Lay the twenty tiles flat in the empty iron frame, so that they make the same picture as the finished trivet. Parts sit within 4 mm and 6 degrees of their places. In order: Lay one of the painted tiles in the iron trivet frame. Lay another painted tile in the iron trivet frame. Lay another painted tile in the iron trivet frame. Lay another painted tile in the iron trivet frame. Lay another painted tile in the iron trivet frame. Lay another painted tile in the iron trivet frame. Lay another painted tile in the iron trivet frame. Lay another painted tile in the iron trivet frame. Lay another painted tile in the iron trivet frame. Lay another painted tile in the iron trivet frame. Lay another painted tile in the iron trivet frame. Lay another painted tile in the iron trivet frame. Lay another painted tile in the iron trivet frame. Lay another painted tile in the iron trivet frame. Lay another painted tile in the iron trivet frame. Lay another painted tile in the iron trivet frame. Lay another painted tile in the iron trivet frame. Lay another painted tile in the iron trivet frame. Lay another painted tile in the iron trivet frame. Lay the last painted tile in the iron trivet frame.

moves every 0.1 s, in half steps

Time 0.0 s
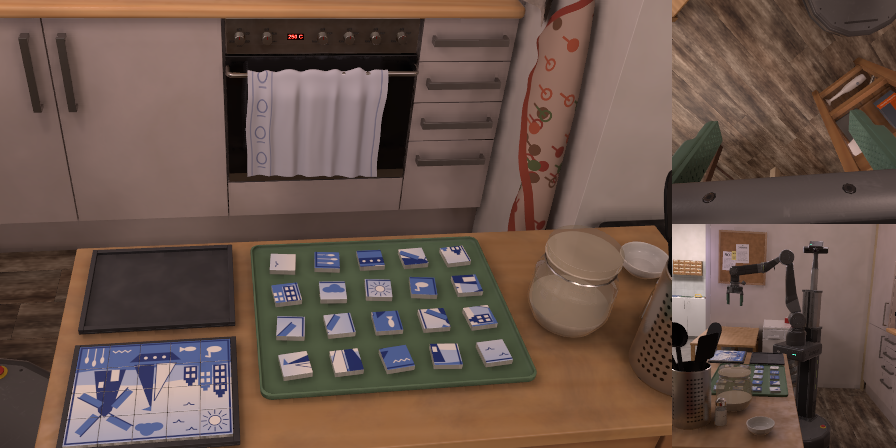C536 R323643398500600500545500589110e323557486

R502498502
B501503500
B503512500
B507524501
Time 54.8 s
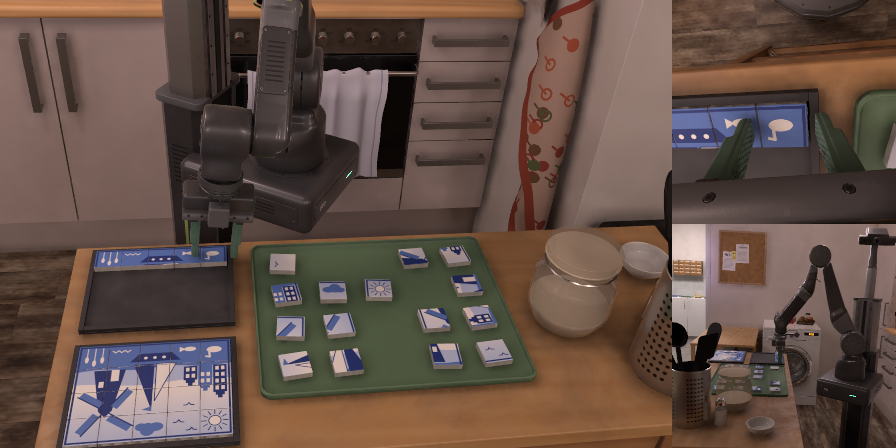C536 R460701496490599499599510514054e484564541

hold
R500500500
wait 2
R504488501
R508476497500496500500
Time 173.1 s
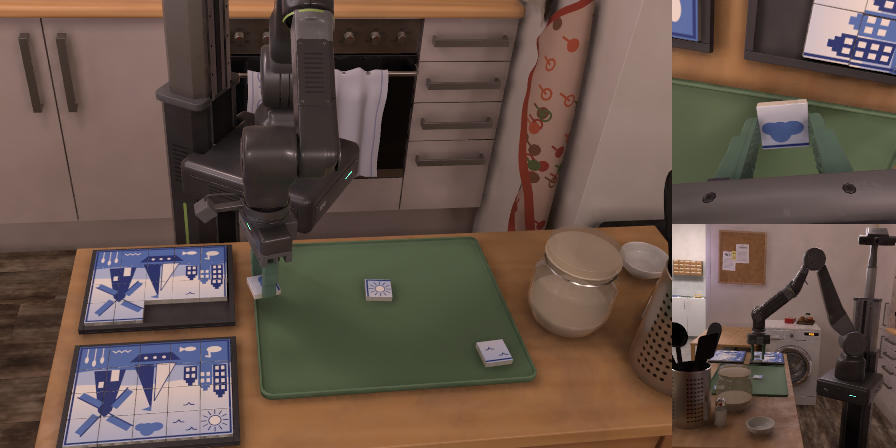C536 R480694470498600499471500596041e492568533

R431498486498596502500
R431500486498596502500
R431500486496596501500
R431500486495596503500
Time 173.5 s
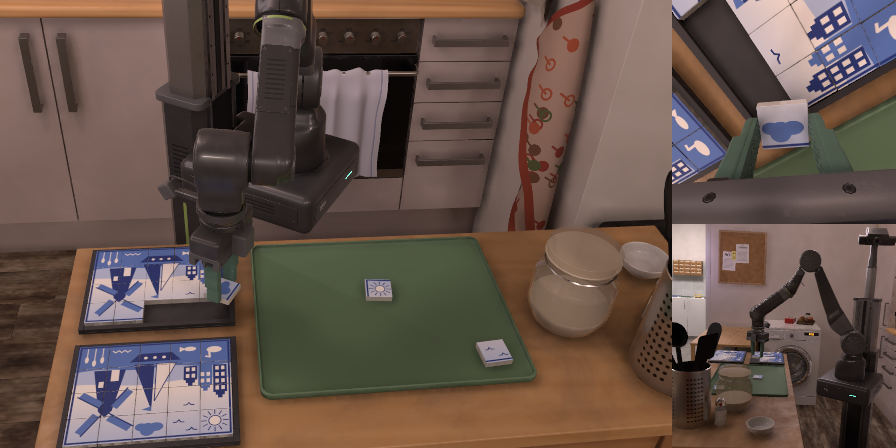C536 R465694466497600500543502590041e485570530

R431504486495596503500
R433506486496594501500
R439506487496584501500
R449506491496572501500
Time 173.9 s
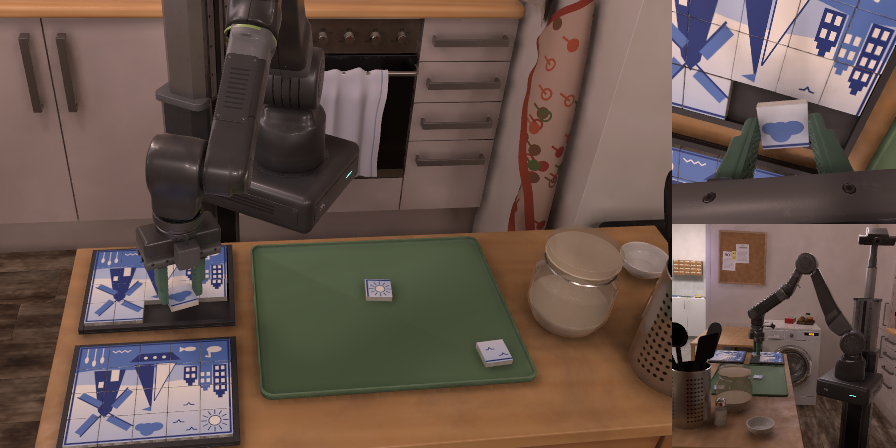C536 R450695463495600500591505542041e478573526

R465510493496552501500
R479510495498534502500
R490506499500518500500
hold
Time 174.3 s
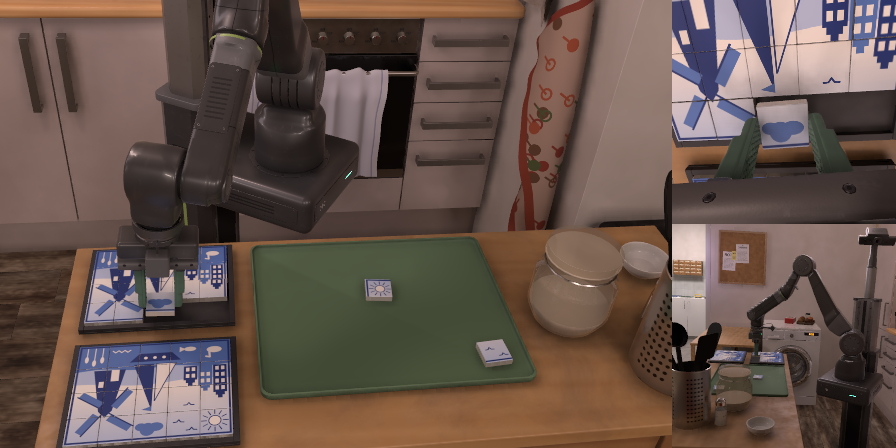C536 R444697461495600500599505514041e475575523

hold
R502498502
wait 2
R500504502498500502500
R497510504497500504500
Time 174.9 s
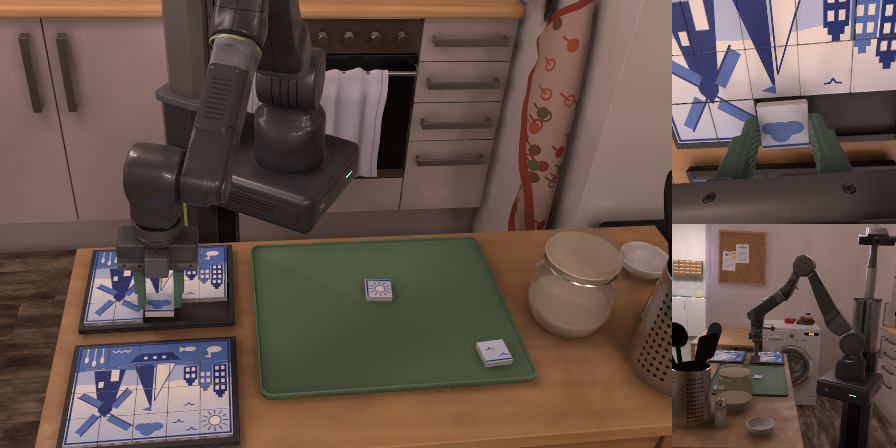C536 R444698462494600499599506514041e475575523

R495512503497500504500
R494510501497500504500
R496508501499500504500
R498506502500500502513
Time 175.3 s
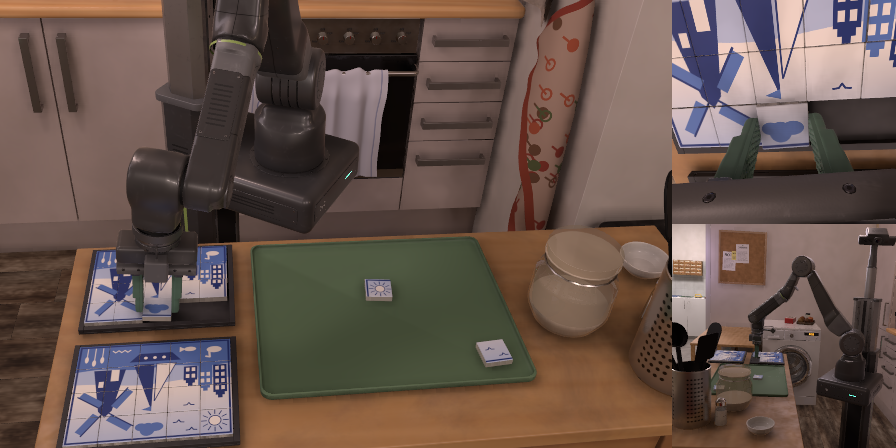C536 R443700462491600498599509514041e475576522

R500504502
hold
hold
hold
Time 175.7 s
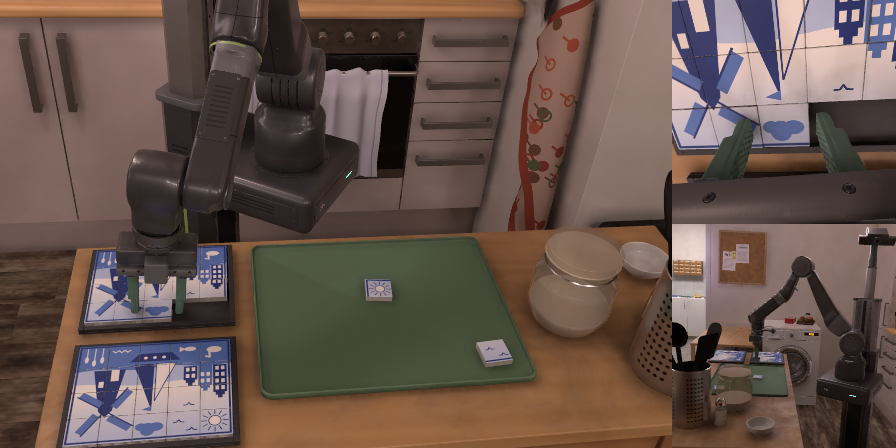C536 R443701462491600498599509514054e475576522

hold
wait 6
R504486501
R512474500
R533476499
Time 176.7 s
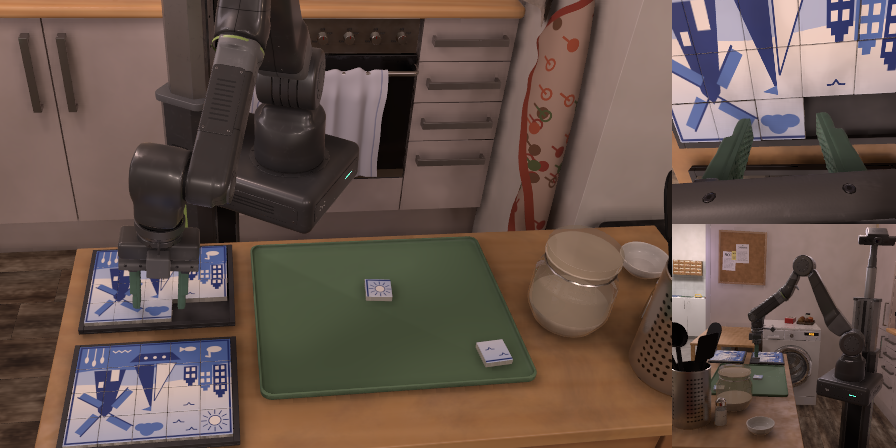C536 R445698461491600498599509514054e476575523

R553484496500498500500
R578488493502498498500
R598490490
R611492488500498498500
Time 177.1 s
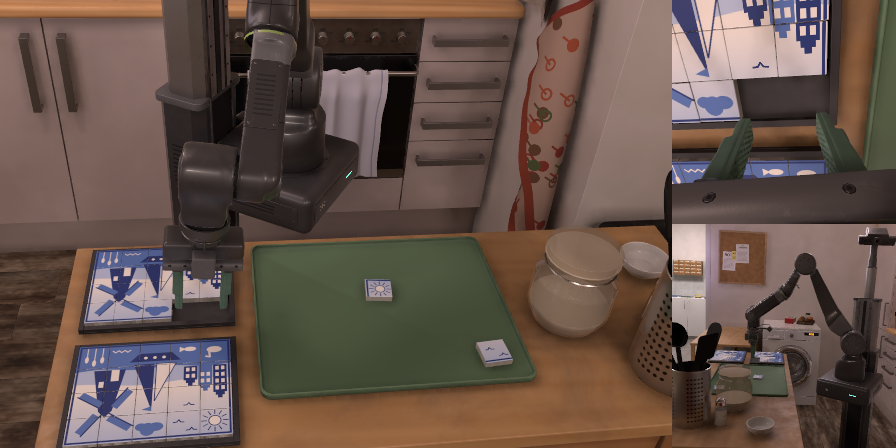C536 R466695459492600499599508515054e487573525

R619492489501498496500
R621492489501498496500
R623494487501496496500
R623496487
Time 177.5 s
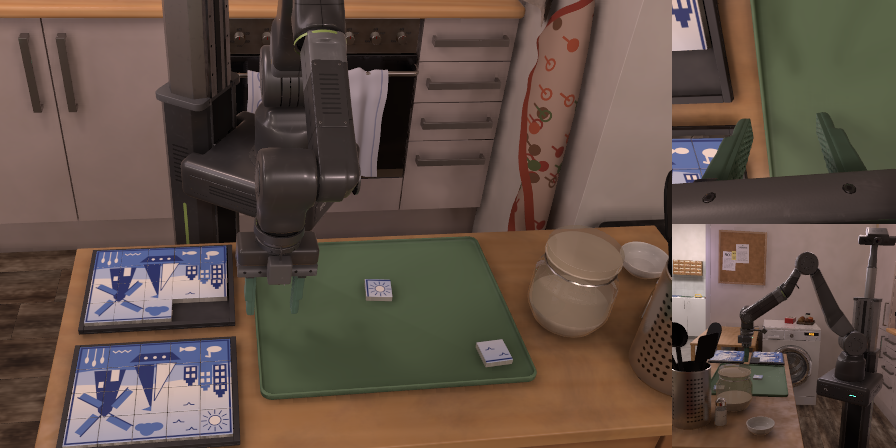C536 R490694456494600499598506517054e496573526

R621496487500498498500
R621496487501498496500
R621498489501498496500
R621500487501498496500
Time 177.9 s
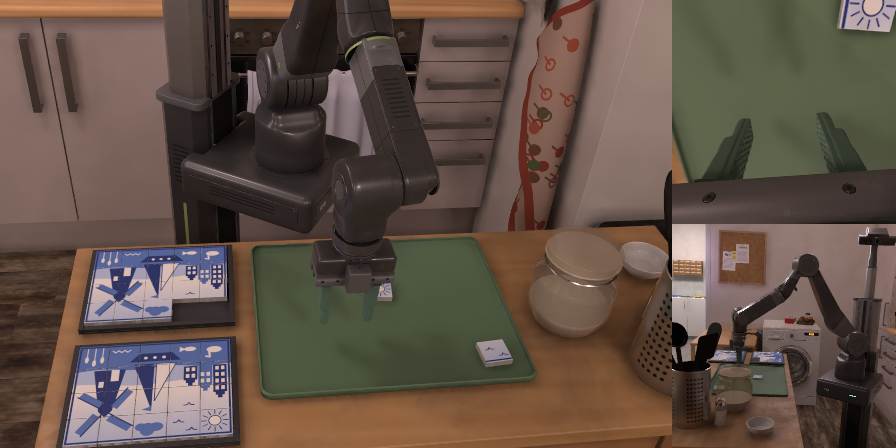C536 R517694453496600500598504519054e509576525

R621500487501496496500
R619502487
R619502489499498496500
R621502489499498496500
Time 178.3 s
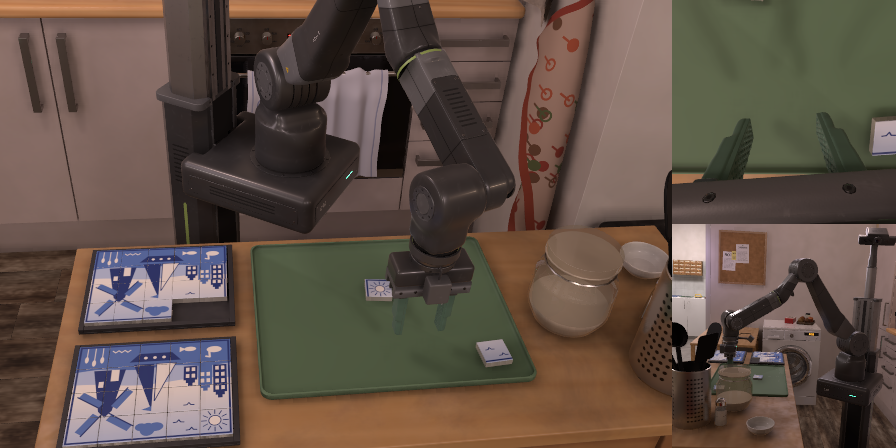C536 R544694450498600500598502521054e521581523

R619502489501498496500
R605504489501498496500
R588506490
R563506495500498498500
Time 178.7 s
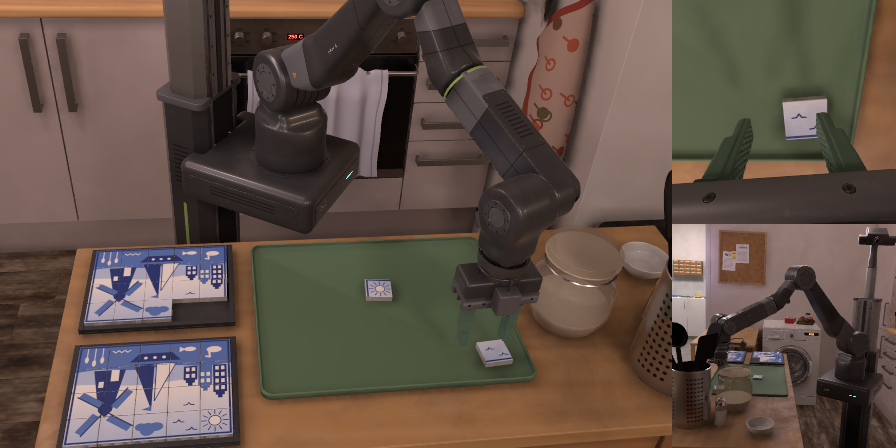C536 R566696448499600500598501522054e533589521

R540508500500498498500
R518504501
R506500501
R500498502
hold
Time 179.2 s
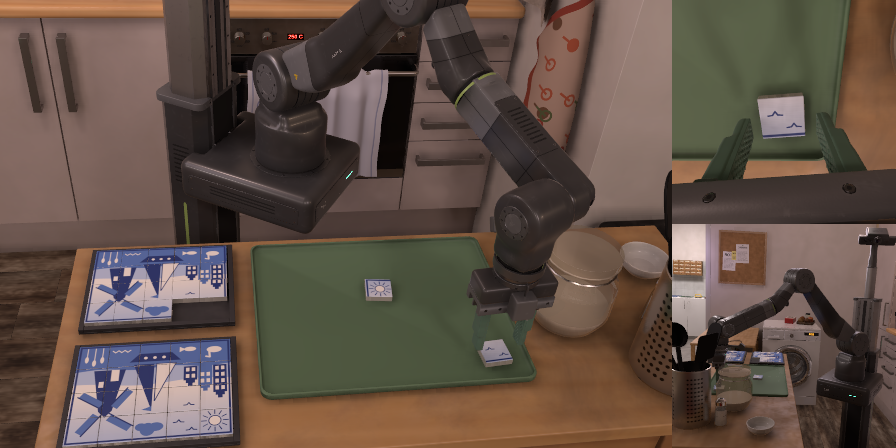C536 R570697448500600500597500523054e536592520

hold
hold
R497496504
hold
hold
R498498502
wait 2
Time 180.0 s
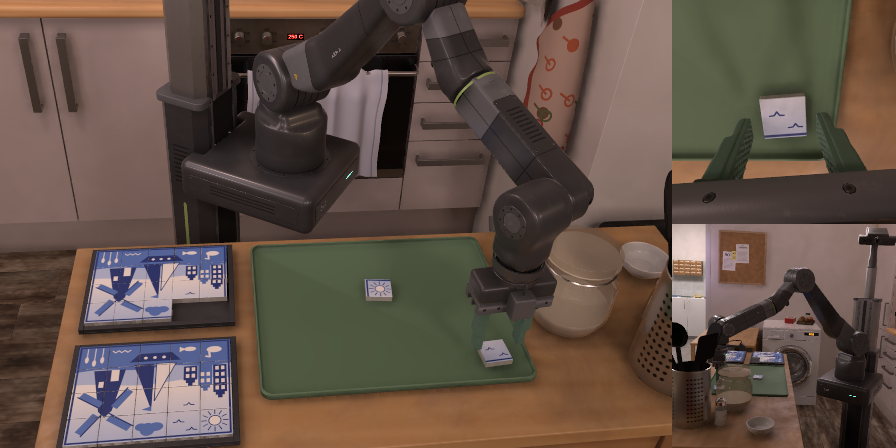C536 R570697448500600500597500523054e536591521

R500510502
R498522500500502500500
R498524500
R500516502500500500483
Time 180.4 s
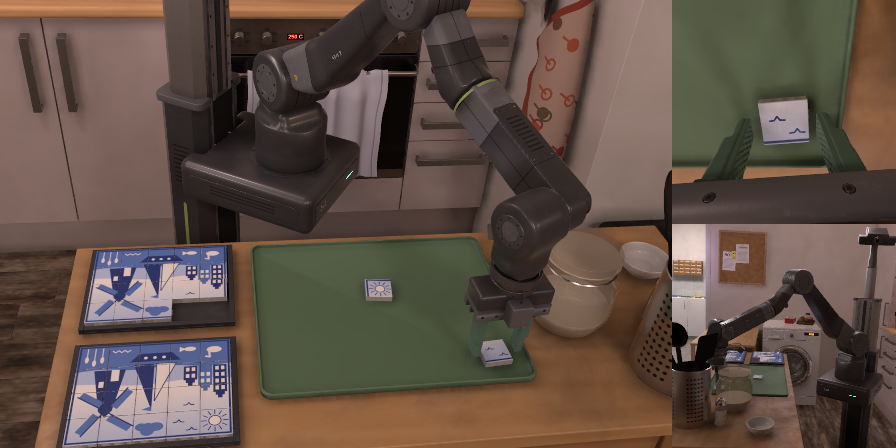C536 R570701447500600500598500522054e537593519

R499506504
hold
hold
hold
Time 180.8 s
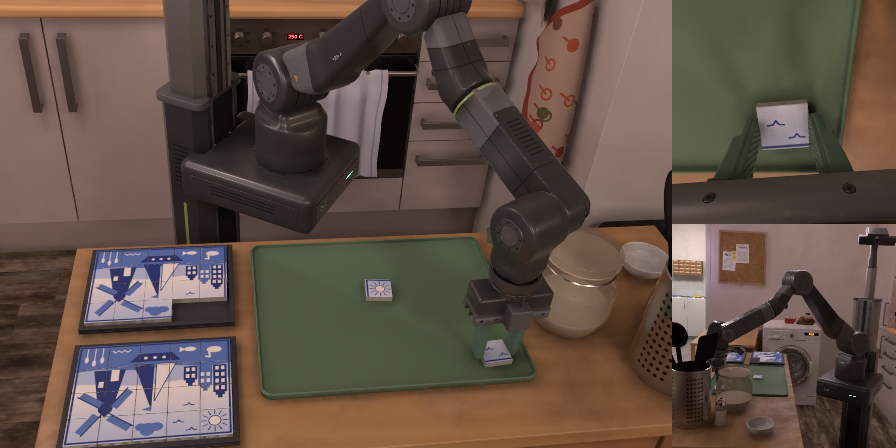C536 R570702447500600500598500522041e537594519

hold
R500494502498500500496
R497480504
R489468505500500500500
R469472508
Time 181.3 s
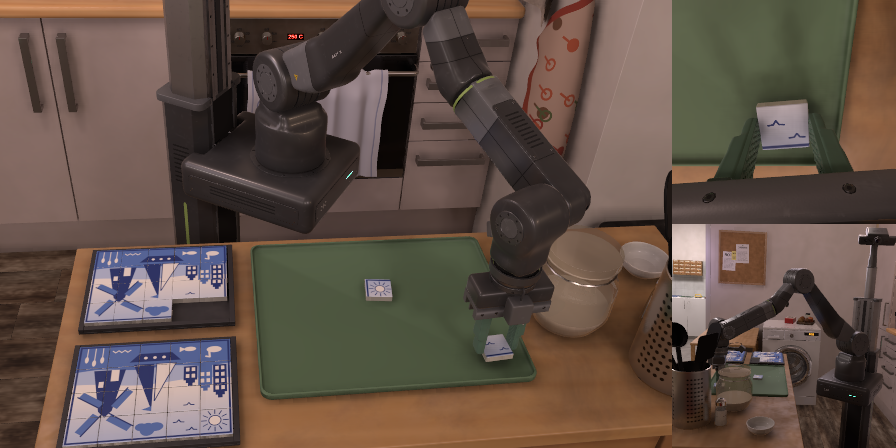C536 R569698448500600500598500522041e536592520

R444480510
R419484513500502502500
R401488516500504502500
R388490518
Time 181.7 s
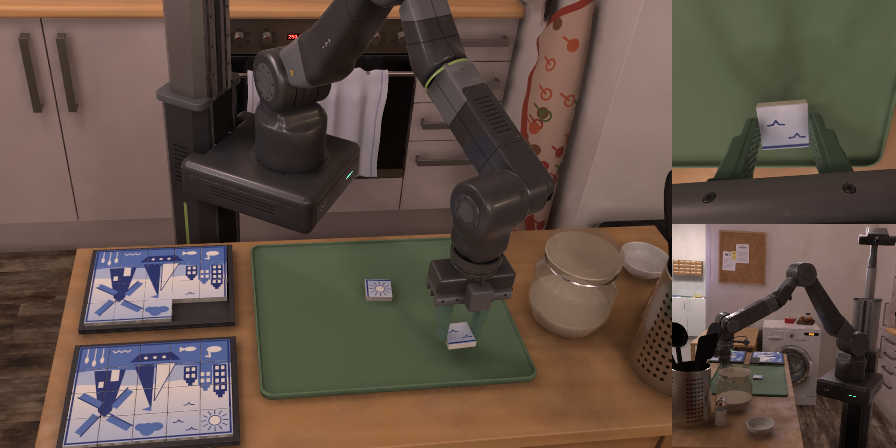C536 R552695450499600500598501521041e527584522

R380492519500502502500
R376492519
R376494521499502504500
R376494521499504504500
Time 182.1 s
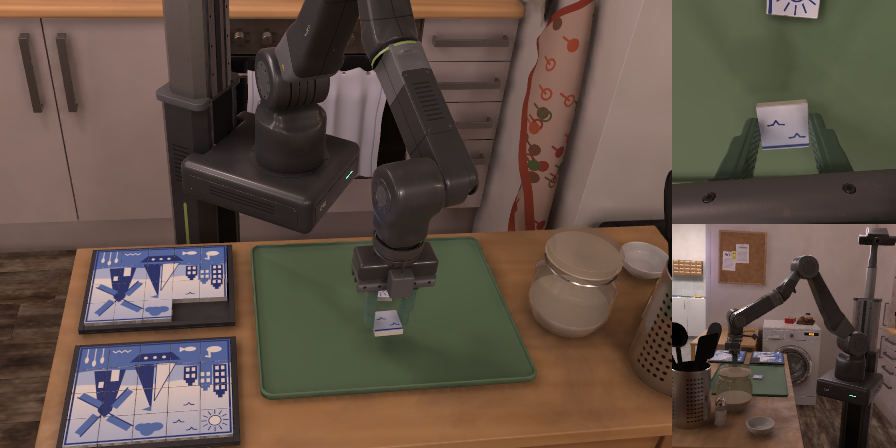C536 R525694453498600500598502519041e513577525

R376496519
R376498519500502502500
R378498519500502502500
R378500521499504504500
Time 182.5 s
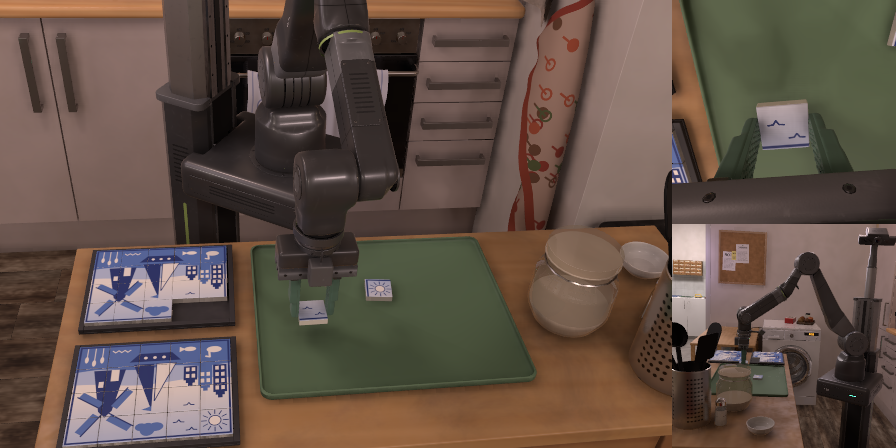C536 R498694457497600500598503517041e501573526

R376502521
R378504519500502502500
R380504519500502502500
R393506517499502504500
